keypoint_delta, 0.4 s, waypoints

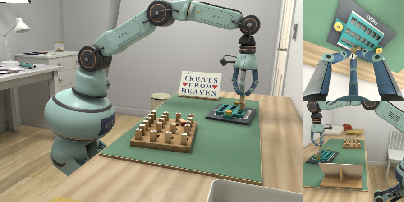R 361 234 1110, -1 100 -1, 44 1 90, 17, tips 0 -16 146, 14 8 147, -14 8 146. Base. Camera 345, 1 24 97, 100 -3 0

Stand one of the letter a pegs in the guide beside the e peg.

R499526500509500514496499487t500502499i498499499m502499499 B500500500
